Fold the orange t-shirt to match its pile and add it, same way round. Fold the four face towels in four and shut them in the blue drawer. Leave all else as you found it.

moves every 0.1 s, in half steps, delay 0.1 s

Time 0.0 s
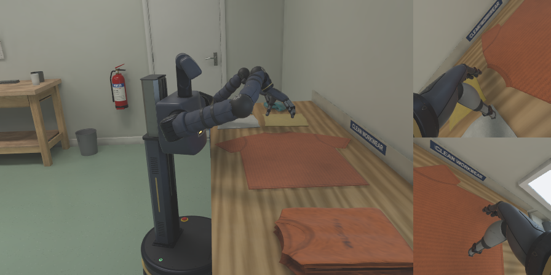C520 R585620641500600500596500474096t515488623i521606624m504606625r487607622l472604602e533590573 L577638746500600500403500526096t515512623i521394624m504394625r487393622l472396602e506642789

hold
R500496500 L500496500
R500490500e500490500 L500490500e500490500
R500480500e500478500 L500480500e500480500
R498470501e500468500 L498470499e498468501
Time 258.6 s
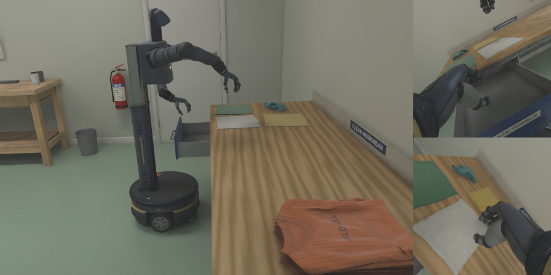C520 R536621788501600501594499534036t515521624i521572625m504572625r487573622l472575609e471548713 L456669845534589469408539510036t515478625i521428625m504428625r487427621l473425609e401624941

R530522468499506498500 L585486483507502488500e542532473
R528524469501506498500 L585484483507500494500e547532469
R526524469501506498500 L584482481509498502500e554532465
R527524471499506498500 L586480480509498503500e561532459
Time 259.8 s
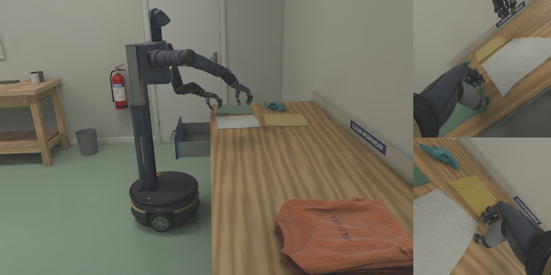C520 R554638771505600501598495521036t515521624i521572625m504572625r487573622l472575609e475558715 L512660833533593487408535516036t515478625i521428625m504428625r487427621l473425609e441640916

R526534488500506500500 L588496480508496514500e577486450
R524536489500504500500 L588496480508496514500e576482446
R522536489500504500500 L588496480507496515500e572476447
R522538489500506500500 L588496482507496515500e570470448
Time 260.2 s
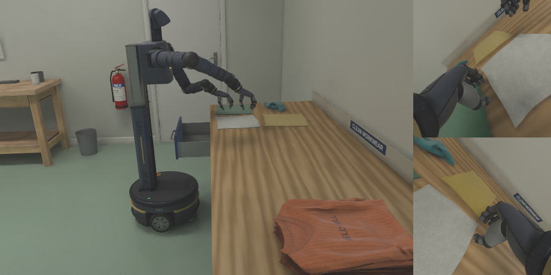C520 R560645768505600501598495517036t515521624i521572625m504572625r487573622l472575609e478562718 L532659829523597494404524515036t515478625i521428625m504428625r487427621l473425609e458637905

R522538491499506498500 L589498484507496515500
R523540493499506498500 L588502486504498513500
R523540493 L586506489501498510500
R522538496500504500500 L581510490500496508500
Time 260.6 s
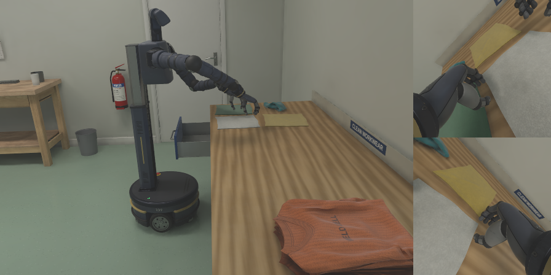C520 R565654766505600501599495513036t515521624i521572625m504572625r487573622l472575609e482568721 L551659825511599499402512514036t515478625i521428625m504428625r487427621l473425609e473630893

R518534497500504500500e517520522 L570514491502498506500
R512524498500504500500e511514516 L551512495501498504500
R508514500e507512510 L533508498
R502506501e504504505 L515502500500500500500
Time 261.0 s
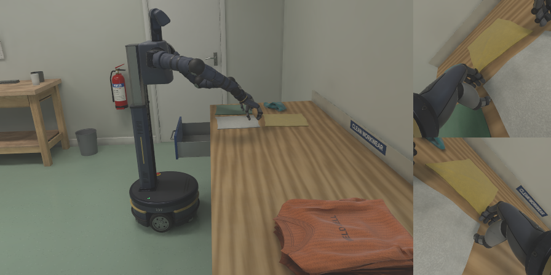C520 R569662765505600501599495510036t515521624i521572625m504572625r487573622l472575609e485572726 L566662823505600500401505512036t515478625i521428625m504428625r487427621l473425609e482622884

L502500499
hold
hold
hold
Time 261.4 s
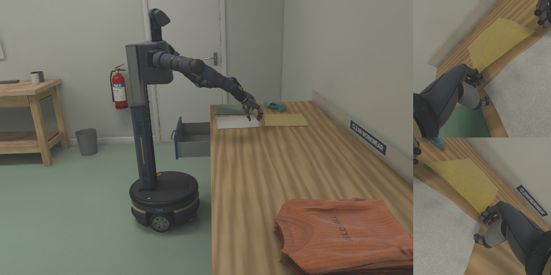C520 R569662766505600500599495510036t515521624i521572625m504572625r487573622l472575609e485573726 L567662823505600500401505512036t515478625i521428625m504428625r487427621l473425609e483621883

hold
R502506499 L502508499
R502516499 L504516499
R504530501 L505530496
R506538500 L505538496
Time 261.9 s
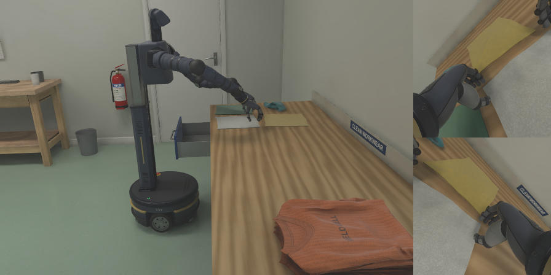C520 R570664765505600500599495510036t515521624i521572625m504572625r487573622l472575609e486574727 L568664823505600500401505512036t515478625i521428625m504428625r487427621l473425609e483621882

R506532500 L505534496
R504522501 L503522497
R502514501 L501512498e504494501
R500510500 L500510500e506492507
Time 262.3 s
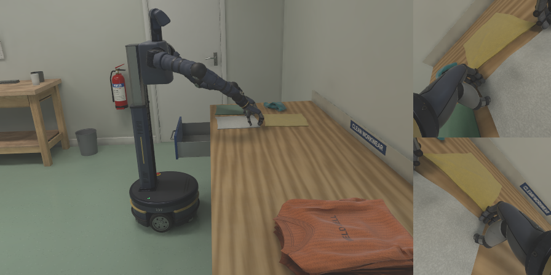C520 R571671766505600500599495510036t515521624i521572625m504572625r487573622l472575609e487578730 L569671822505600500401505512036t515478625i521428625m504428625r487427621l473425609e482621880

R500508500 L501508502e507494508
R500508500t500502500i500498500m500498500r500498500l500498500 L499508502t500498500i500502500m500502500r500502500l500502500e504496507
R498508499t500506499i500497499m500498499r500494500l500493500 L499510502t501493499r500505500l500505500e502500506
Rt501512498i500494499m500496499 L499510502t501487497i500506499m500503499r500505500l500505500
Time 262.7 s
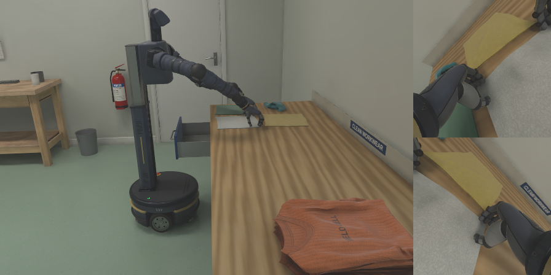C520 R571672766505600500599495510035t515521624i521572625m504572625r487572622l472575609e487579731 L569672822506600499401506512035t515478624i521428625m504428625r487427621l473425609e484620881

R496506499t502517496i500492498m500495498 L497508503t502482496i500508499m500504499r500504500l500504500
R498506499m500496499r500498500 L497508503t502485496i500508498m500504499r500503500l500503500
R495504497t501510498i500494499m500496500r500497500l500498500 L497506503m500504500r500503500l500503500
Rm500497500r500497500l500497500 L494504502t500495499i500505499m500504500r500503500l500504500
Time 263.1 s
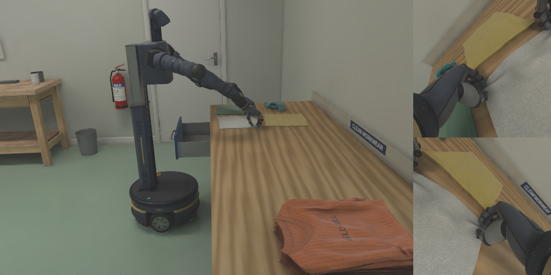C520 R570673766505600500599495510014t516536621i521564624m504567624r487567622l472569609e487580730 L568673822505600500401505512014t516462621i521435624m504432624r487433621l473431609e484620882

R493502498t500503500i500496500m500497500r500497500l500496500 L492502502r500503500
Rt500503500i499496500m500496500r500497500l500496500 L492504502t500497500m500503500r500503500
R496502499t500504499i499495499r500496500l500497500 Lt500497499i499503499m500504499r500503500l500502500
R496502499t500505499m500496500l500497500 L496504501t500496499i499504499l500503500
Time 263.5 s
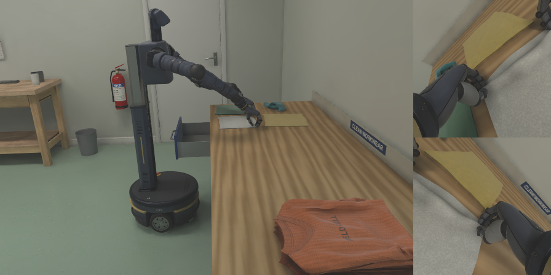C520 R569673765505600501599495510007t517540621i521561624m504564624r487563622l472565609e486580729 L567673822506600499401506512006t517458620i521439624m504435624r487437621l473435609e483621883

R496502499i500495499m500496499r500497500l500497500 L494504502r500502500
R495502497t500505498i500495499m500496499r500498500 L495502504
R493502498t500506498m500496499r500498500l501498500 L495502504t500496499m501504499l500501500
Ri500495499m500496499r500498500 L494504502i500504500r500501500
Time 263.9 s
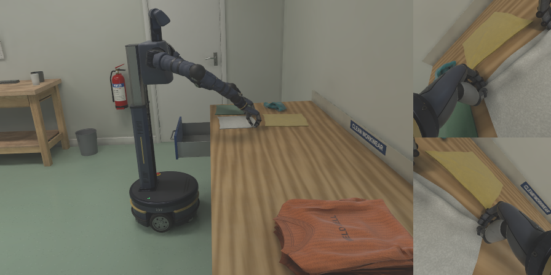C520 R568672765505600501599495510004t517541621i521559624m504562624r487559622l472561609e485580728 L566673822506600499401506512004t517457620i520440623m504437624r487439621l473437609e482622883

R496504499i500495499l500499500 L494504502l500501500
R496504499t500506498i500494498r500498500l500499500 L494504502t500496499i500505499m500502500r500501500l500501500
Rm500498500l500498500 Lt500495499m500502500r500502500l500502500
R498504499i500494498 L499504502i500505498m500502500
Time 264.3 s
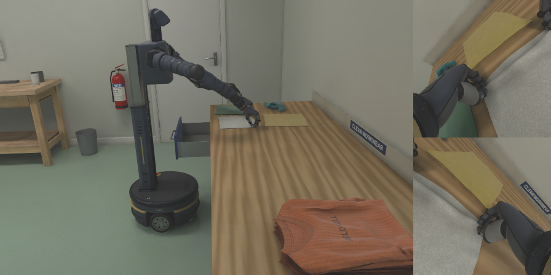C520 R567672765505600501599495510002t516542621i521559624m504559624r487557622l472560609e485580727 L565672822506600499401506512002t517457621i520440624m505439624r487440621l473438609e482622884

Rt500506498m500497500 Li500506499m500503500r500502500
Ri500493498r500499500 Lt500495498l500501500
Rt500507498l500499500 Li500507498r500501500
Rm500497499 Lt500493498i500507498m500503499r500502500l500502500
Ri499493498r500499500 Lm500503499
Rt500507497i499492498l500499500
Rr500499500 Li500508497m500503499l500501500
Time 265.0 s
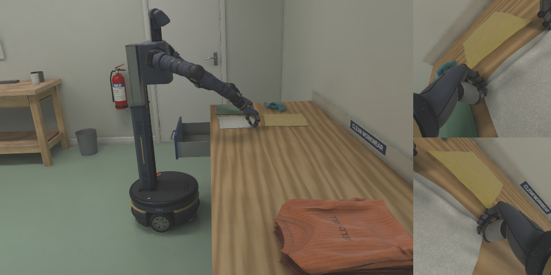C520 R567672765505600501599495510001t517543621i521559625m504558624r487555622l473557609e484580727 L565672823506600499401506512000t517456621i521440625m504441624r487444621l473442609e482622884

Rt500508497m500497499 Lt499493497m500503499r500501500
hold
R499504498m500497499r500499500 Li499508498
Rm501496499l500499500
R499504498500500500500i500492498
R496500499499500498500 L496502501499500498500l500501500
R492496500499500496500t500509497 L492496502501500496500t500492497i500509497m500502500
R487488500500500492500i499492497r500499500l500499500 L486486502500500494500
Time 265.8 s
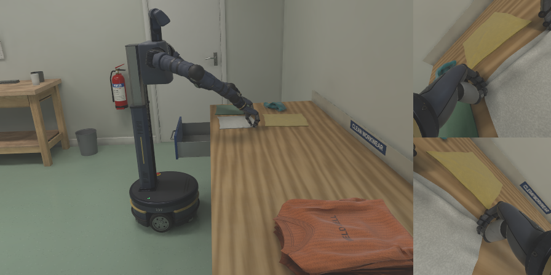C520 R567672765506600501599494510000t517542622i521558625m504557625r487554622l472555609e484580726 L565672822506600499401506512000t517456622i520440625m504443624r487445621l473443609e481623885

R481478499500500487500t500510496i499492497m500496498 L481478499501500489500r500501500
R477472501502500485500 L476472497499500484500m500502499
R475470499501500481500e462510465 L474470497500500479500t499491497l499501500
R475472499500500479500e461514468 L475472499500500479500
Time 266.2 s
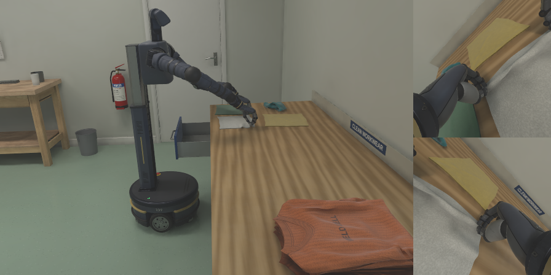C520 R563668765514599501598486510000t517542622i521557625m504557625r487553622l472555609e478582720 L562668822515599499402515512000t517456622i521441625m504444624r487446621l473443609e478626888

R475472501502500479500e459514468 L477472501500500479500
R475474501502500479500 L475474499500500479500m500502499r500501500
R475476499500500479500 L475476499500500479500i499510497
R473478500500500479500 L472478498502500479500
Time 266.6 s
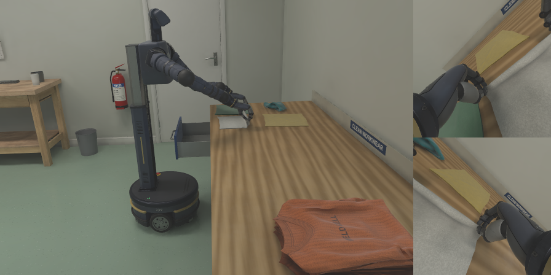C520 R558662765530595501595470510000t517543622i521558625m504557625r487553622l472554609e469585713 L557662822531595500405530512000t517455622i521440625m504444624r487446621l472444609e473630893

R473478502501500477500 L472478498502500479500
R473478502501500477500 L475476499500500479500t500491496m500503499l500501500
R473478500500500479500 L475478499500500479500e482510516
R473478500500500479500 L472480498500500479500e483508513
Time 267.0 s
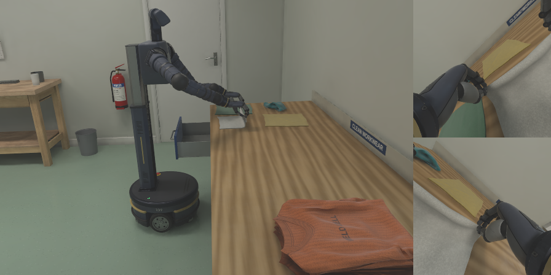C520 R553656765546589502588454509000t517543622i521558625m504557625r487553622l472554609e461589708 L551656822545589500412545512000t517455622i520440626m504444624r487447621l472445609e468633896

R473482500500500479500t500509497 L472482498500500479500
R473486500502500479500 L473486500499500477500
R471492500502500479500 L470492499499500477500
R468500499500500479500i499491497 L468500499500500479500
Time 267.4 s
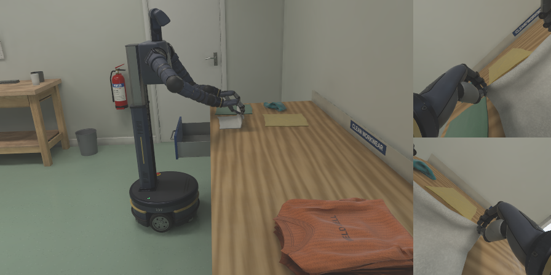C520 R548652765559581502580441509000t517543622i521558625m504557625r487553622l472554609e454591706 L546652822559580500420559512000t517455622i520440626m504444624r487447621l472445609e464635899

R466508500499500482500 L466508500501500483500
R465516502501500483500 L466516498501500483500
R467520502502500485500r500499500 L466520498502500485500
R479514500499500490500m500496499 L479514500500500492500
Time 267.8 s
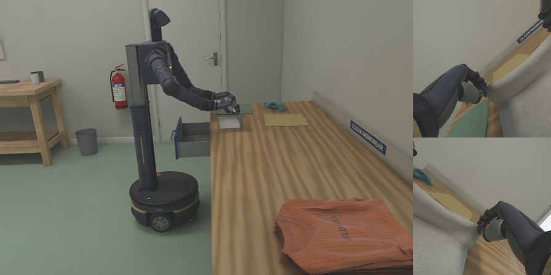C520 R541653765570571502571430509000t516544622i520558625m504557625r487553622l472554609e449595705 L539653821570571501430570513000t517455622i520440626m504444624r487447621l472445609e458638900

R492506500
Rt500509497l500499500 L500502500
Ri500490496m500496498
hold
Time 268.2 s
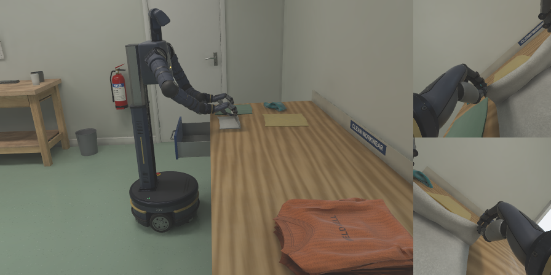C520 R538654765573568502567427509000t516543622i520558625m504556625r487552622l472554609e447597705 L536655821573568500432572513000t517455622i520440626m504444624r487447621l472445609e456639900

Rt501510496m500495498
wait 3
Rr500499500
L498500501
R496502499 L494502502501500498500
R489504499501500498500 L488506502501500496500e499500504
R479510498502500493500e496502499 L482510501500498494500
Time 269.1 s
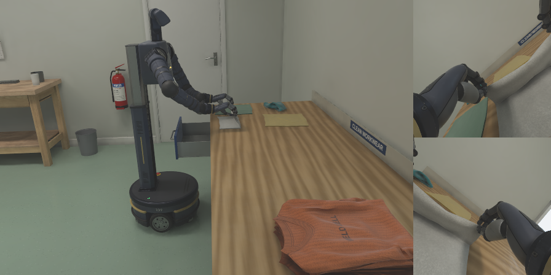C520 R538655765573568502568427509000t517544622i521558625m503556625r487551622l472554609e447597705 L536655821573568501433573513000t517455622i520440626m504444624r487447621l472445609e455639900

R472514498500500492500 L475512501500498492500
R470516499499498490500 L469516501499500490500
R468520499501498489500 L467518502501500489500
R468522497502500491500 L469522501502500491500
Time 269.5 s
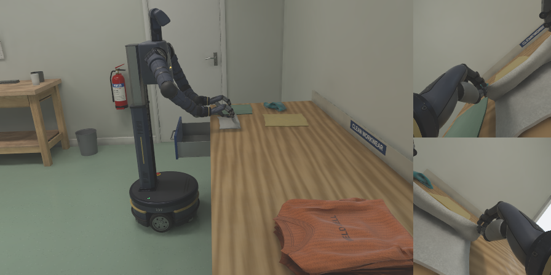C520 R533657764577564503563423509000t517544622i521558625m503556625r487551622l472554609e446598705 L531657821577563501437577512000t517455622i520440626m504444624r487447621l472445609e452640901

R470522497500502492500 L471522502500500492500
R470522499500500494500 L471524502500500494500
R472524498501500496500 L473524502501500496500
R475524499501500496500 L475522501499500496500
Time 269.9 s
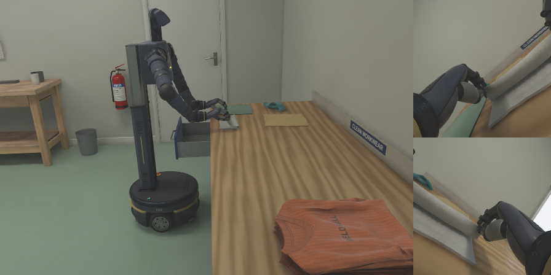C520 R526662764581559503558419509000t517544622i521558625m503556625r487551622l472554609e443602706 L524662822581558501442580513000t517455622i520440626m504444624r487447621l472445609e448642902

R479522500499500496500 L479520500499500496500
R485514500499500496500 L485516500
R491508498 L492510500501500498500
R498504499 L496504501
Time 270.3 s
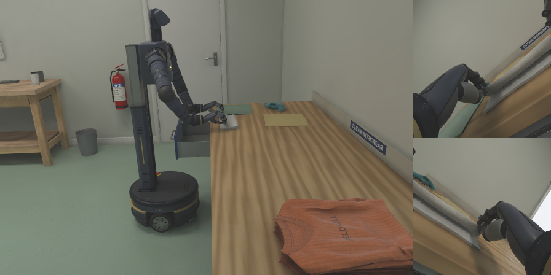C520 R521666764583556503556417509000t517544622i521558625m503556625r487551622l472554609e442605708 L520666822583556501444582512000t517455622i520440626m504444624r487447621l472445609e446642901

L498500501500500500500
hold
hold
R502500499t500509497i499490497r500501500 L502500501t500492497
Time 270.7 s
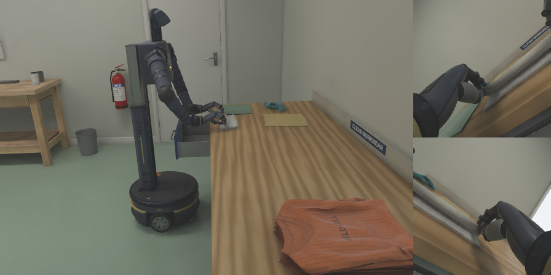C520 R521667764583556503556417509000t517544622i521558625m503556625r487551622l472554609e442605708 L519667822583556501444582513000t517455622i520440626m504444624r487447621l472445609e445643901

R504500501t499503499i499494498m501499499r500504500l500503500 L504500501t499498499i500507498m501500500r500497500l500497500
R506498500t499494501i500499499m501503500r500508500l501506500 L506500500t498507502i501501499m500496501r500493500l500493500
R506498500t499489502i500502499m500505500r500509500l500507500 L506498498t498512503i501498500m500494501r500491500l500492500
R506498500t498485502i500506499m500509500r500509500l500509500 L506498498t498516503i500495500m500491501r500491500l500493500
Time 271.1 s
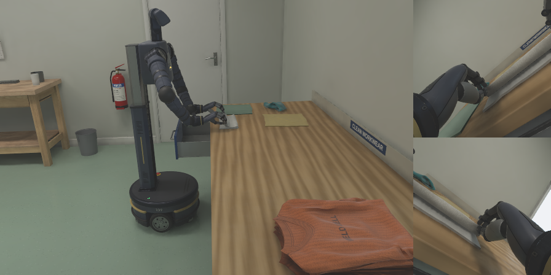C520 R522667764583556503556417509001t516541623i521558625m504557625r487556621l473557609e442605708 L520667822583556501444582513002t516459623i521441625m504442625r487443621l472441609e446642901

R504496501t499490502i500505501m500505501 L506496498t499510501i500496500m500496500r500496500l500495500
R504496501t500491501i500507501m500507501r500508500l500508500 L506496498t500508500i500494500m500494500r500494500l500493500
R504494501t500496500m500503500r500505500 L504494499t500502500i500498500m500498500r500497500l500496500
R504494501t500494500i500506500m500506500r500507500l500507500 L504494501t500506500i500494500m500494500r500493500l500493500
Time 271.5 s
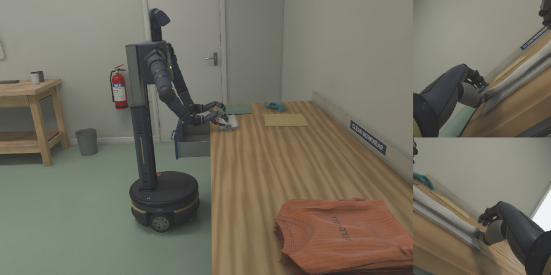C520 R523666764583556503556417509022t515528625i521565626m504565626r487566621l472567609e443605708 L522666821583556501444582513022t515472624i521435625m504435625r487435621l472433609e446642901

R504494501t500499500i500502500m500502500r500502500l500503500 L504494501t500503500i500497500m500497500r500497500l500497500
R502494501t500494500i500506500m500506500r500506500l500507500 L504494499t500507500i500493500m500493500r500493500l500493500
R502496501 L504494499
hold
